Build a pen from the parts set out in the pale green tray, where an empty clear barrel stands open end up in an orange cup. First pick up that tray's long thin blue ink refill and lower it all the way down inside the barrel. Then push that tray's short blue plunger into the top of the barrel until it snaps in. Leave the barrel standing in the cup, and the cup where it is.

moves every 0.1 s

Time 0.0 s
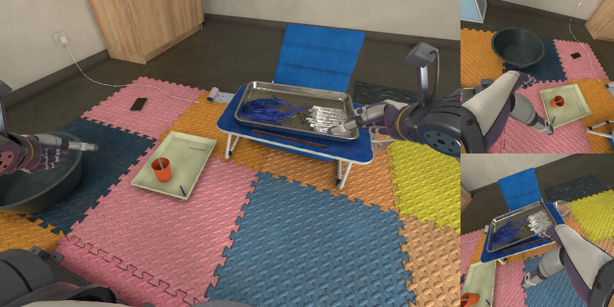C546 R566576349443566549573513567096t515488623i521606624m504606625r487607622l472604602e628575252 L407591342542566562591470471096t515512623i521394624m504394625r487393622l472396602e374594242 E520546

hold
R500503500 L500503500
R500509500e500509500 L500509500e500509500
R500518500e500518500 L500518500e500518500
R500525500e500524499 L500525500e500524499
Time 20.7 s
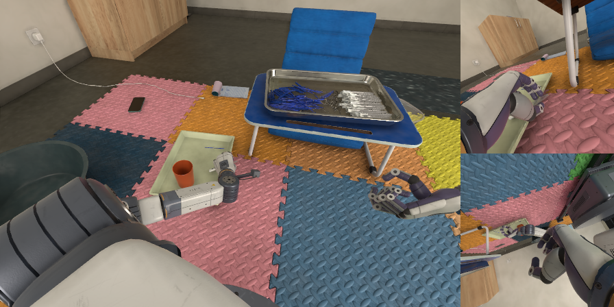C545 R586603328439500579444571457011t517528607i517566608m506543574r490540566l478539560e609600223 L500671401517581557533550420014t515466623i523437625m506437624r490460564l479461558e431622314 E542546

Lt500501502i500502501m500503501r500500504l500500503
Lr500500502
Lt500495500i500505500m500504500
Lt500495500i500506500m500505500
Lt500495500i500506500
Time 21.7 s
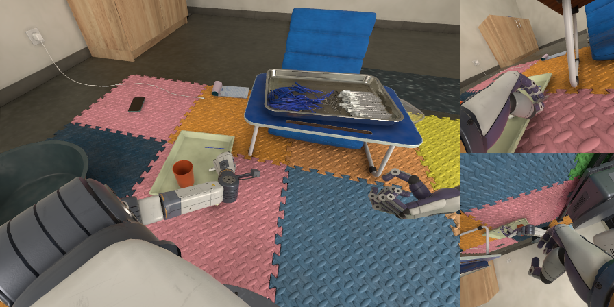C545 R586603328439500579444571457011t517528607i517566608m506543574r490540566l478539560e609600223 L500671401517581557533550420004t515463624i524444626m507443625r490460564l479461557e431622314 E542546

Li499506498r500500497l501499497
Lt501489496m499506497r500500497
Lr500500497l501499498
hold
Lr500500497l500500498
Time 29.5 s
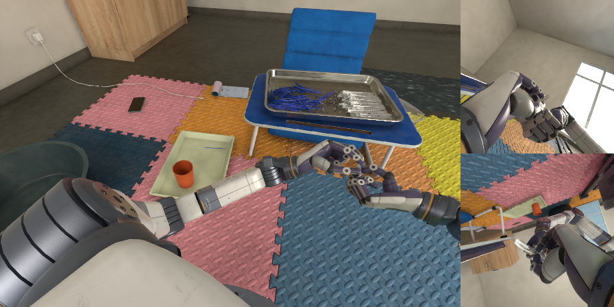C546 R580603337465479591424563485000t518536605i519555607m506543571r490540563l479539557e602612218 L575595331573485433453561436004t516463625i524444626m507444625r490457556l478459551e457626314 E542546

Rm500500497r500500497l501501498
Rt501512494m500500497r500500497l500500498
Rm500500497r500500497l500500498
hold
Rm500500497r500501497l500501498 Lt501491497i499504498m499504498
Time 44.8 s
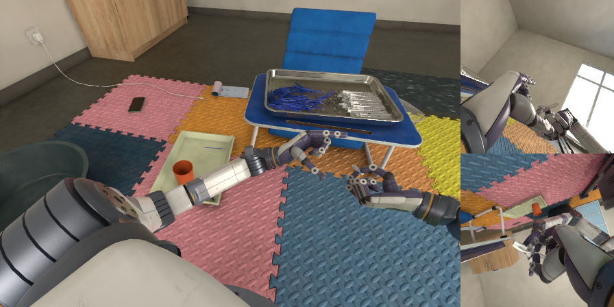C546 R580603337465479591424563485000t518536606i522554608m506545562r490543556l478542551e602612218 L564596342573485433453561436072t515512623i515395624m506456574r490460566l479461560e451623317 E542546

hold
Ri499489493
hold
hold
hold
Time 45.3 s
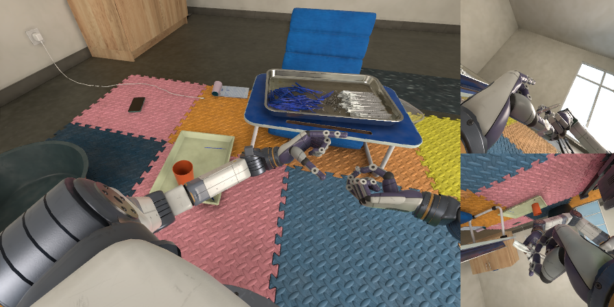C546 R580603337465479591424563485000t518536606i520554608m506545562r490543556l478542551e602612218 L564596342573485433453561436072t515512623i515395624m506456574r490460566l479461560e451623317 E542546

hold
hold
hold
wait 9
Le497498503
Le493491511
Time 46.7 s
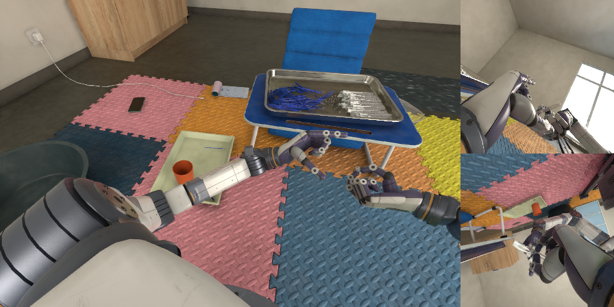C546 R580603337465479591424563485000t518536606i520554608m506545562r490543556l478542551e602612218 L564596342573485433453560436072t515512623i515395624m506456574r490460566l479461560e451623317 E542546

Le489485518
Rt503512493 Le489482521
R500501500 L500500500e490482520
Le492482519
Le493481519
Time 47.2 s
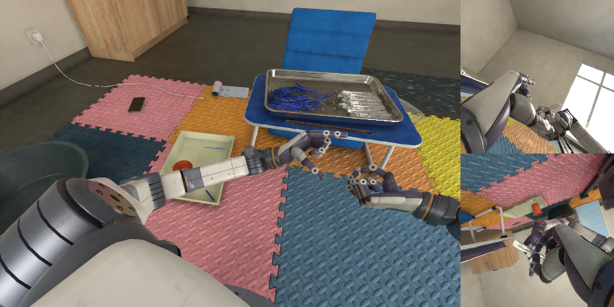C546 R580603337465479591424563485000t519536606i520554608m506545562r490543556l478542551e602612218 L565596342573485433453561436072t515512623i515395624m506456574r490460566l479461560e446615327 E542546

Le495480519
Le496480518
Le497480518
Le498480517
Le500479517
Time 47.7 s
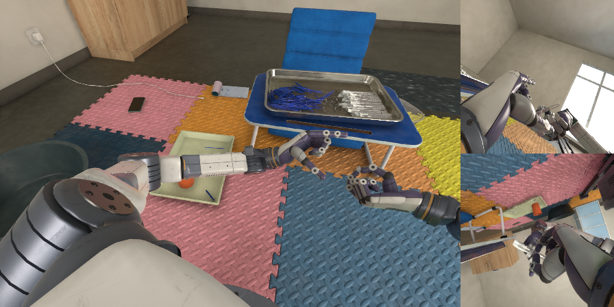C545 R578604338465479591424563485000t519536606i520554608m506545562r490543556l478542551e600613220 L562597343573485433453561436072t515512623i515395624m506456574r490460566l479461560e442605337 E542546

Le501478516
Le502478516
Le504478515
Le505479514
Le506478514
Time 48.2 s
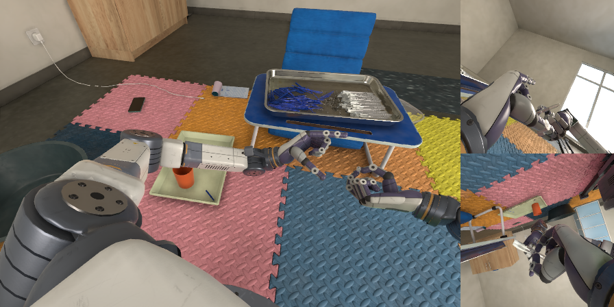C546 R580603337465479591424563485000t519536606i520554608m506545562r490543556l478542551e602612218 L564596342573485433453561436072t515512623i515395624m506456574r490460566l479461560e445594344 E542546

Le507478513
Le508477513
Le509477512
Le510478511
Le512478510
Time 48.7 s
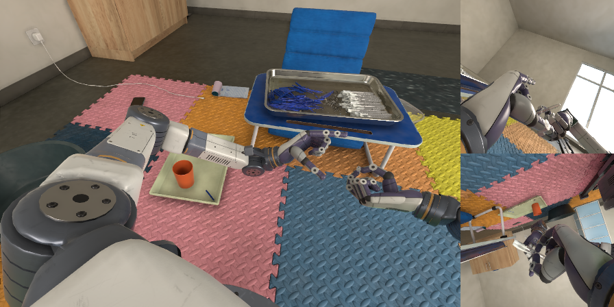C545 R578603338465479591424563485000t519536606i520554608m506545562r490543556l478542551e600613220 L562597344573485433453561436072t515512623i515395624m506456574r490460566l479461560e448583351 E542546

Le513478509
L499502501500499501500t500490502i500510502e511478508
R499504501504501494500 L488511508500497506500t500484501i500517500e494482504
R498507503508503486500 L475522516501494513500t500486499i500515497e475486500
R498510504511504480500 L463531523501491518500t499491495i500512489e460487496
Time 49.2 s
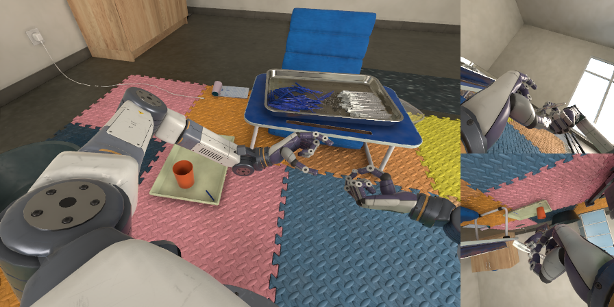C546 R580605338464477591432573492000t519536606i520554608m506545562r490543556l478542551e601613217 L558603346578495438450555433047t515496624i515413623m506456574r490460566l479461560e449573353 E542546

R498510504513504477500 L459534525502489520500t500491489i501511484e457487493
R498511504514504476500 L457536526502489521500t500489484i501510487e459486491
R497511504514504475500 L457537527502489522500t501489487i501510493e463486490
R497512504514505476500 L457535528502489521500t501488493i501510499e466487489
R497511504514505476500 L456534529502488522500t501490498i501512500e468487488
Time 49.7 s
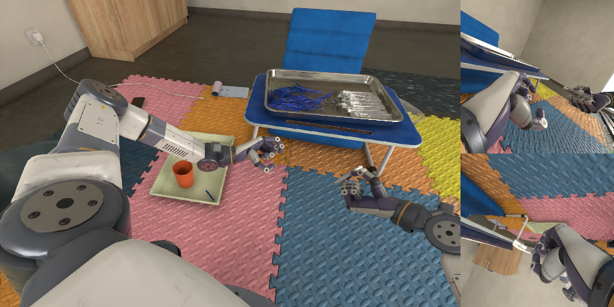C545 R576611341460471587469594516000t519536606i520554608m506545562r490543556l478542551e598616215 L534622363585527455447538424020t516479607i517431608m506456574r490460566l479461560e427567350 E542546

R497511504514504476500 L456531530502488522500t501490499i501507500
R498511504514504475500 L455529531501488522500i501505500
R497512504514505476500 L455527532502489522500t501495500i501503500
R497511504514505476500 L454525533502489522500t500501500i500502499
R497511505514505476500 L454522534502489522500t500502499i501505498m500500498r500500499l500500499
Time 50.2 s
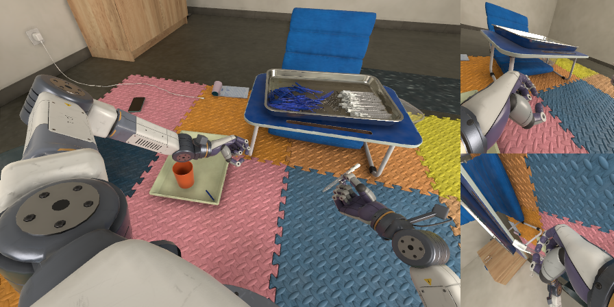C545 R575616343453469583512591541000t519536606i520554608m506545562r490543556l478542551e594620212 L511638379576559472452521415009t517471607i518438607m506456574r490460566l479461560e413561343 E542546

R498511505514505476500 L454520534502488521500t500498500i500501500m500500501r499500500l501500500
R497512504514505476500 L453519535502488522500t500496500m500500501r500500501l501500500
R498511504514504476500 L454518536502489522500t500497500m500500501r500500501l500500501
R497511504514504476500 L455518537502489522500t500499499i500502499m500500499r500500499l500500499
R498511504514505475500 L457520540502488522500t500499500i499500500m500500499r500500499l500501500
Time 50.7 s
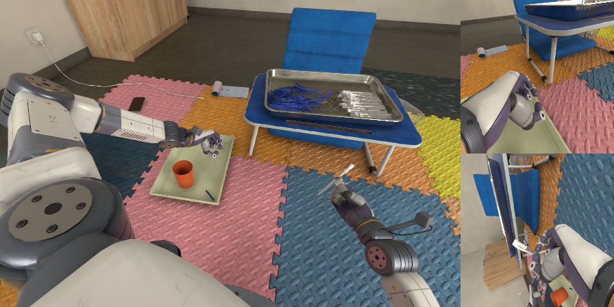C545 R573622345446471579550564558000t519536606i520554608m506545562r490543556l478542551e589624211 L486649398552585488465508406005t517468606i518440607m506457574r490460566l479461559e407558339 E542546

R497511504514505476500 L462521543502488522500m500499500l500501500
R497510505514505476500 L469522547502488522500i500499501m500500501r500500501l500500501
R497511504513505476500 L476523552502489522500
R498511504513504477500e492502508 L481526553501489522500
R499510504513504479500e501497510 L487525551502490520500e552515524
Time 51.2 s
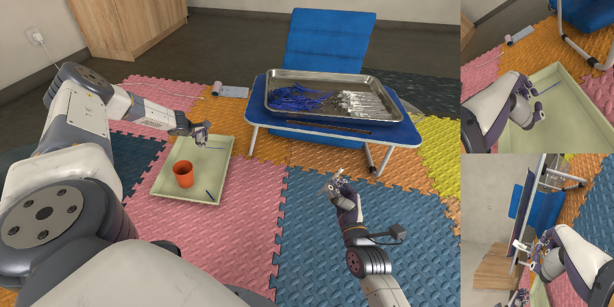C545 R571628347440476577573522564000t519536606i520554608m506545562r490543556l478542551e581628213 L471661424518598497484500401005t517467606i518439608m506457575r490460566l478461560e423558349 E542546

R499508504512504481500e505495511 L491525546502491517500e548526517
R498507502509504484500e502497509 L495527533501494512500e539532509
R499505502507502487500e500498507 L499524522501497506500e531531504
R499503501504501493500e499499505 L500516511e518521501
L501507505501499501500e507510500
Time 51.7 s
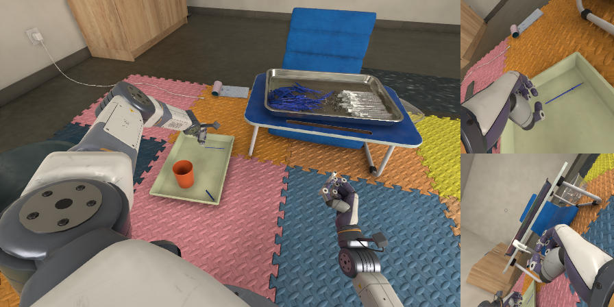C545 R571631348439480576578497562000t519536606i520554608m506545562r490543556l478542551e582626218 L468672436504600500491500400005t517467606i518439608m506457575r490460566l478461560e440570353 E542546

Le503503501
L500501500500500500500
L500501500
hold
hold
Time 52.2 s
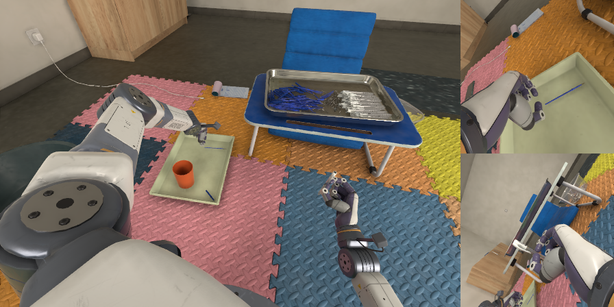C546 R573630347439480577579497562000t519536606i520554608m506545562r490543556l478542551e584625216 L471671435504600500491500400005t517467606i518439608m506457575r490460566l478461560e443570352 E542546

L503506499
L506513498500501500500e505513498
L507518498
L505518499
L504516499
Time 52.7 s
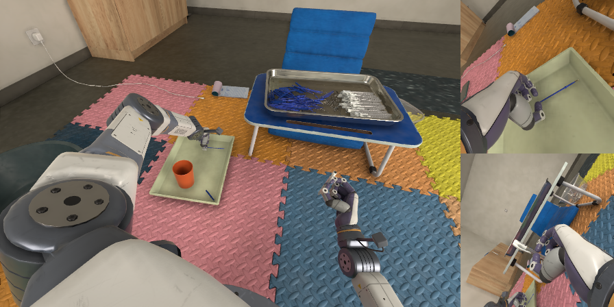C545 R571630348439480576578497562000t519536606i520554608m506545562r490543556l478542551e582626218 L471679436504600500490500400005t517467606i518439608m506457575r490460566l478461560e444577353 E542546

L501513499
L499508500
hold
hold
hold
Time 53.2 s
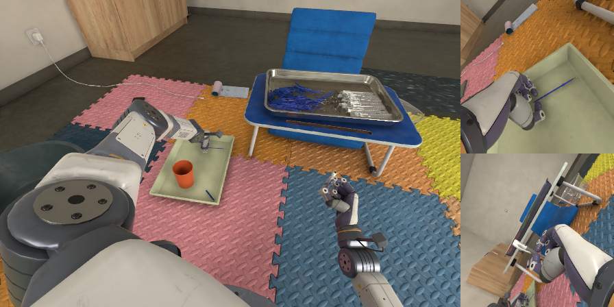C545 R571630348439480576578497562000t519536606i520554608m506545562r490543556l478542551e582626218 L471682436504600500490500400005t517467606i518439608m506457575r490460566l478461560e446581352 E542546

hold
L500501500
Li499499500
hold
L500501500
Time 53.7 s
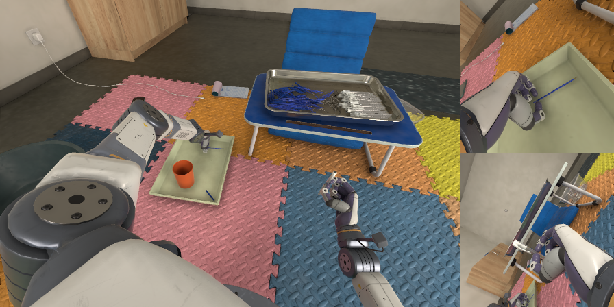C545 R571630348439480576578497562000t519536606i520554608m506545562r490543556l478542551e582626218 L471682436504600500490500400005t517467606i518439608m506457575r490460566l478461560e446581352 E542546

hold
hold
Lt500495500i500504500
hold
L500502499i500505500
Li500505500
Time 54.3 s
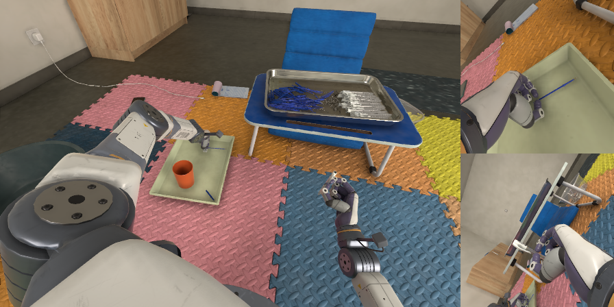C545 R571630348439480576578497562000t519536606i520554608m506545562r490543556l478542551e582626218 L471682436504600500490500400000t517463606i518442607m506457575r490460566l478461560e446581352 E542546

hold
Lt500499500i500504500
Lt500498500i500504500
L500503500t500497500
Lt500496500
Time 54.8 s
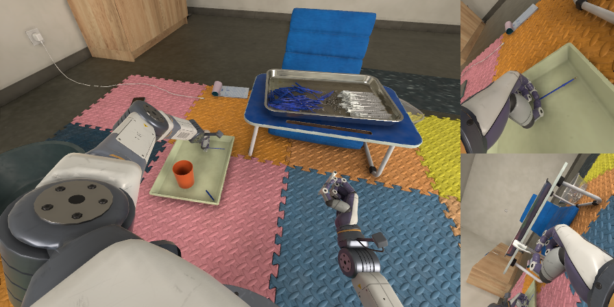C545 R571630348439479576578497562000t519536606i520554608m506545562r490543556l478542551e582626218 L471682436504600500490501400000t517461606i519448607m506457574r490460566l478461560e446581352 E542546

L500502499t500499499i500501500m500500499r500500499l500500499
Lt501497498i501503498m500500497r500500497l501500497
hold
Lt501496498m500500497r500500497l501499497
Lt500496498m500500497r500500497l501500497
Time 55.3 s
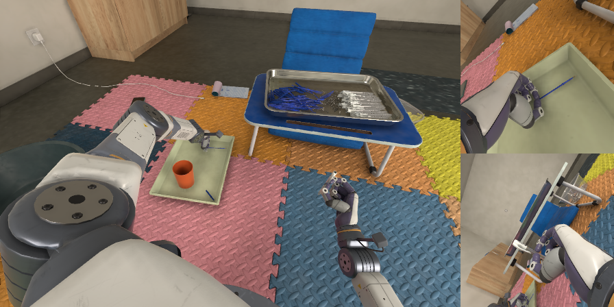C545 R571630348439480576578497562000t519536606i520554608m506545562r490543556l478542551e582626218 L471682436504600500490500400000t518461606i520448607m506457571r490460563l479461557e446581352 E542546

hold
Lm500500497r500500497l500500498
hold
Lm500500497r500499498l500499498
L500498500
L501495499
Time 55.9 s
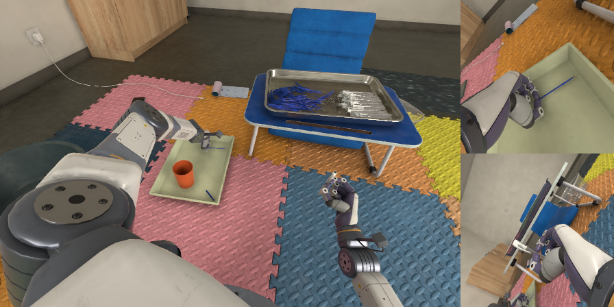C545 R571630348439480576578497562000t519536606i520554608m506545562r490543556l478542551e582626218 L471682436504600500490500400000t518461606i520448607m506457566r490460559l479460553e446581352 E542546

L500491497m500499498r500499499l500499499
L499489494
L498488493
L498489492r499499499
L498492494
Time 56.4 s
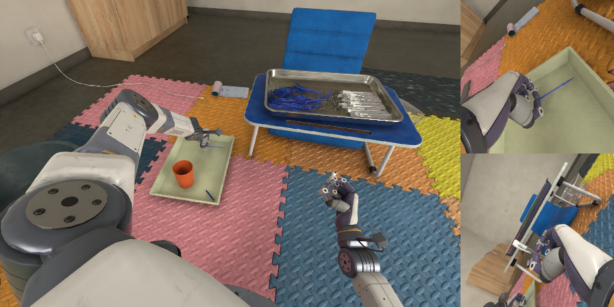C545 R571630348439480576578497562000t519536606i520554608m506545562r490543556l478542551e582626218 L470677434504600500490500400000t518461606i520448607m506456564r490459558l478459552e440574353 E542546

hold
hold
hold
L501493492502503501500
L502486485505507502500e470491492
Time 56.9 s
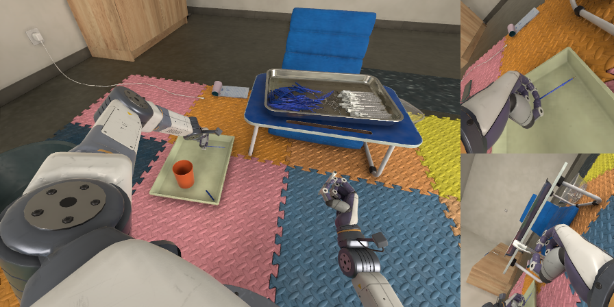C545 R571630348439480576578497562000t519536606i520554608m506545562r490543556l478542551e582626218 L470675431503600501489501401000t518461606i520448607m506456564r490458557l478459552e437572352 E542546

L502481482507508502500e461494487
L502481481508509502500
L503472473512513502500
L504462463516517503500
L509455457519520504500
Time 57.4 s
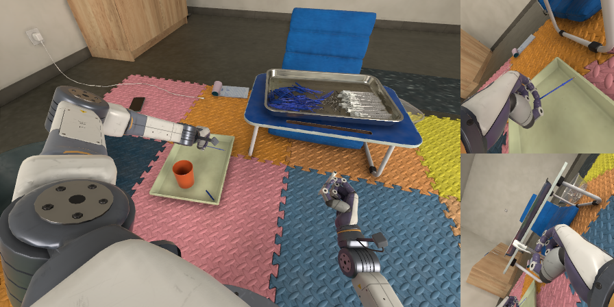C546 R573630347439480577579497562000t519536606i520554608m506545562r490543556l478542551e584625216 L474661418501598519469518407000t518461606i520448607m506456564r490458557l478459552e418566343 E542546

L515455454520522504500
L521457453520523504500
L527460453520523505500
L533464455520522505500
L537467457520522505500
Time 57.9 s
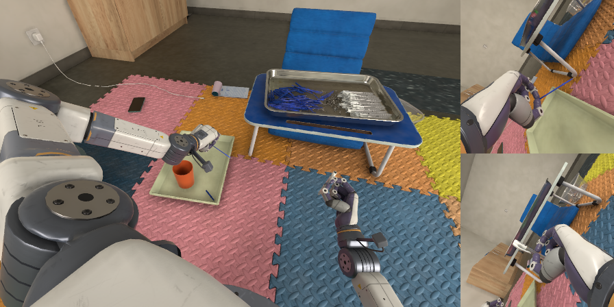C546 R573630347439480577579497562000t519536606i520554608m506545562r490543556l478542551e584625216 L485638396507586551436543437000t518461606i520448607m506456564r490458557l478459552e404557333 E542546

L539468458520522505500
L540469458520522505500
L541469460519522504500
L542469462519522504500
L543469464520522504500
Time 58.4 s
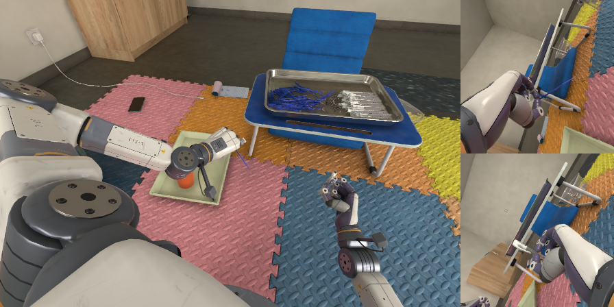C546 R573630347439480577579497562000t519536606i520554608m506545562r490543556l478542551e584625216 L506621376525565572416552483000t518461606i520448607m506456564r490458557l478459552e404557333 E542546

L544469465520522505500
L545469468520521505500
L547469470520522504500
L547470472519522504500
L548470473519522504500e523507516
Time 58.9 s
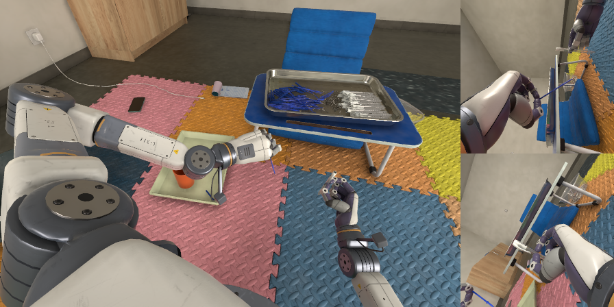C546 R573630347439480577579497562000t519536606i520554608m506545562r490543556l478542551e584625216 L528606361547543577414543528000t518461606i520448607m506456564r490458557l478459552e410561338 E542546

L551469475520522504500e527506519
L551470477520521504500e531502521
L552470478520521504500
L552470479520521505500
L550476482518520504500
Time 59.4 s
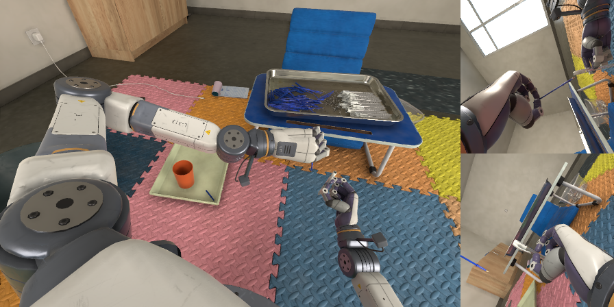C546 R573630347439480577579497562000t519536606i520554608m506545562r490543556l478542551e584625216 L558588347574520564433516572000t518461606i520448607m506456564r490458557l478459552e427562348 E542546

L546485487516518504500
Rt502511494i501488492 L536501497511513503500
L525513505507508502500
L513516506
L505508503t501497499i500504498
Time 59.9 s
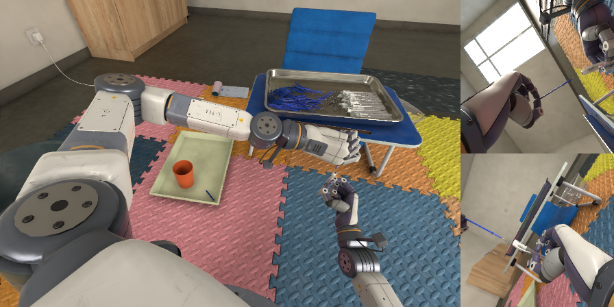C546 R573630347439480577579497562000t519536606i520554608m506545562r490543556l478542551e584625216 L575588345585513551448499586000t518461606i520448607m506456564r490458557l478459552e442564353 E542546

hold
hold
hold
L501501497503500502500
L503502494507500504500
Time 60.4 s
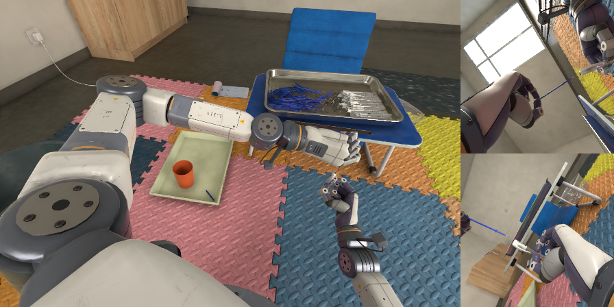C546 R573630347439480577579497562000t519536606i520554608m506545562r490543556l478542551e584625216 L575589345585513551448498586000t518461606i519448608m506456564r490458557l478459552e443563353 E542546

L504503492509500506500
L504504493509500507500
L503504494508500506500
L502503495506500504500
L500502497503499503500
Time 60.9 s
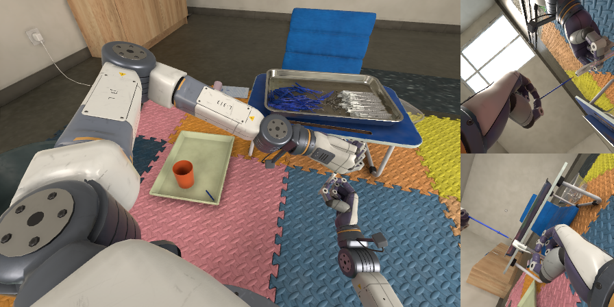C546 R573630347439480577579497562000t519536606i520554608m506545562r490543556l478542551e584625216 L576590342584514553449481584000t518461606i519448608m506456564r490458557l478459552e450549356 E542546

L500500499
L500500500500500500500
hold
hold
hold
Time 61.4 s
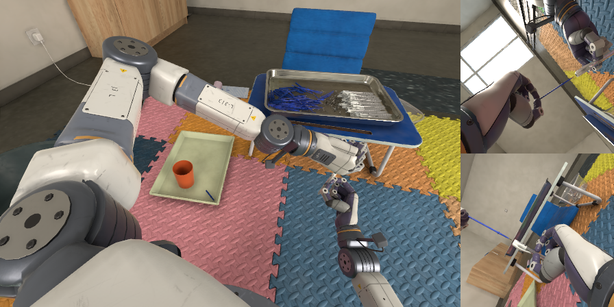C546 R573630347439480577579497562000t519536606i520554608m506545562r490543556l478542551e584625216 L577590341583514554449480584000t518461606i519448608m506456564r490458557l478459552e451547356 E542546

hold
L500501500
L500502500
L500503501
L500503501
L500504501
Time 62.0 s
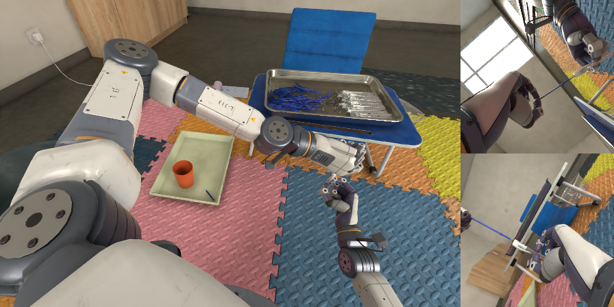C546 R573630347439480577579497562000t519536606i520554608m506545562r490543556l478542551e584625216 L577592342583514554449480584000t518461606i519448608m506456564r490458557l478459552e451548356 E542546

L500507500
L499511501
L499513501e502508500
L500514501e503508501
L500514501501500500500e500511500
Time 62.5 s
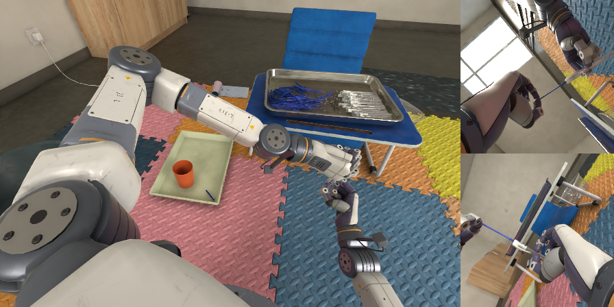C545 R571630348439480576578497562000t519536606i520554608m506545562r490543556l478542551e582626218 L574597344583514554449480584000t518461606i519448608m506456564r490458557l478459552e449552357 E542546

L499515502
R500500500 L499516502
L499516501
L499515501
L500514501
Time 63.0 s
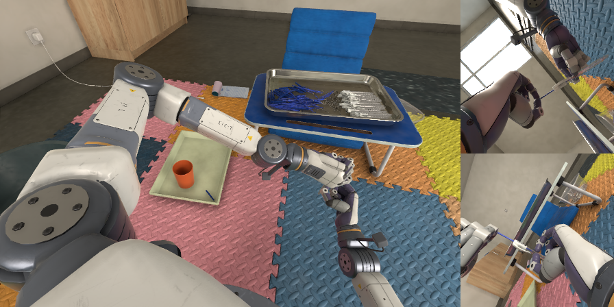C545 R571630348439480576578497562000t519536606i520554608m506545562r490543556l478542551e582626218 L574606344583513554449479583000t518461606i519448608m506456564r490458557l478459552e448560357 E542546

L500513502
L500512501
L499510501
L500507501
L500504501
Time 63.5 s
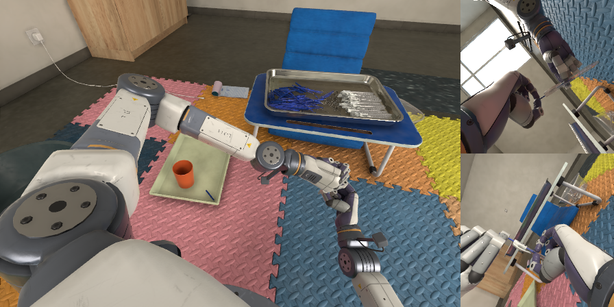C545 R571630348439480576578497562000t519536606i520554608m506545562r490543556l478542551e582626218 L574611345583513554449479583000t518461606i519448608m506456564r490458557l478459552e448566356 E542546

hold
hold
hold
Lt500499500i501502499
Lt500499500i500501500
Lt500502500i500498500
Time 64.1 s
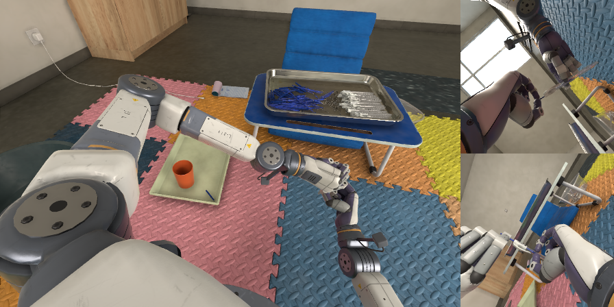C545 R571630348439480576578497562000t519536606i520554608m506545562r490543556l478542551e582626218 L574611345583513554449479583000t518461607i519448608m506456564r490458557l478459552e448566356 E542546

Lt500505500i499495500
Lt500507501i499491500m500500502r500500502l500500502
Lt500504500m500502504
Lt500502500m500500506r500501506l501503503
Lm500500506l501502504
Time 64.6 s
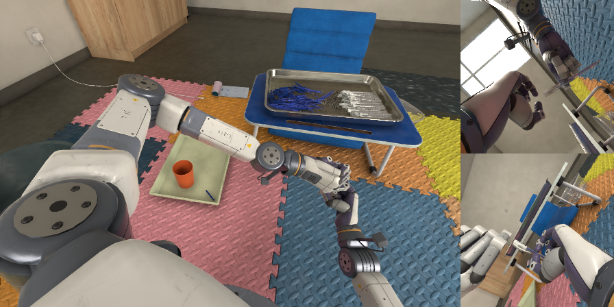C545 R571630348439480576578497562000t519536606i520554608m506545562r490543556l478542551e582626218 L574611345583513554449479583004t518467607i518439608m506457568r490459560l478460554e448566356 E542546

Lm500500505r500501505
Lm500500502r500500502l500500502
L491496495500502503500m500500502r500500502l500500502
L476490486500505507500
L459493487501509513500
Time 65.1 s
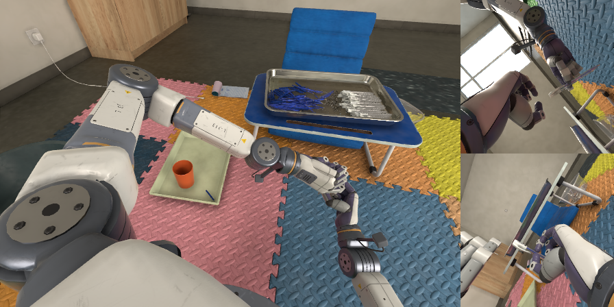C545 R571630348439480576578497562000t519536606i520554608m506545562r490543556l478542551e582626218 L568609341584518550454476586005t518467607i518438608m507457574r490459566l478461559e445561356 E542546

L448507497502513519500
L444520509502516523500
L444528516501517525500e471479490
L445531519501517526500e476494491
L445533520502518527500e483503494
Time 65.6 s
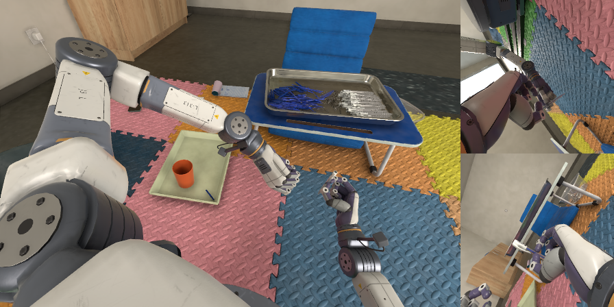C545 R571630348439480576578497562000t519536606i520554608m506545562r490543556l478542551e582626217 L543619345583547530488463592005t518467607i518438608m507457574r490459566l478461559e430547352 E542546

L447532520502518527500e491507497
L449531520502518527500e499507500
L450532519502518528500e509505504
L452529518502518527500e515502506
L451531518503518528500e517504507
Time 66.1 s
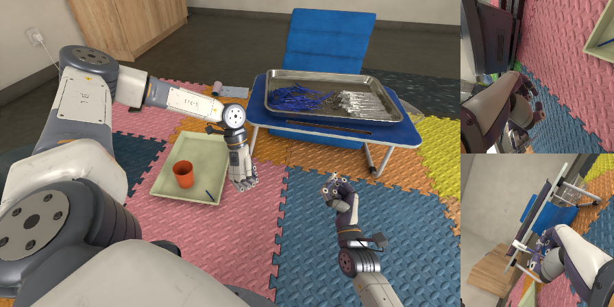C546 R573630347439480577579497562000t519536606i520554608m506545562r490543556l478542551e584625216 L516637353557582507539466586005t518467607i518438608m507457574r490459566l478461559e431550351 E542546

L450533519503518527500e518508507
Re499500500 L448533519503517527500e518512506
L448534518502517527500e520514506
L452536516502517525500e519519505
L459538514502516523500e523521505
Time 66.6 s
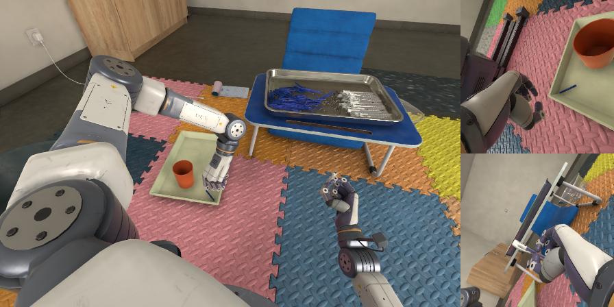C545 R571630348439480576578497562000t519536606i520554608m506545562r490543556l478542551e582626218 L489653362521598499570485570005t518467607i518438608m507457574r490459566l478461559e438556355 E542546

L472538510502512519500e528521505
L487536505502509514500
L497527502501506509500
L500514500
hold
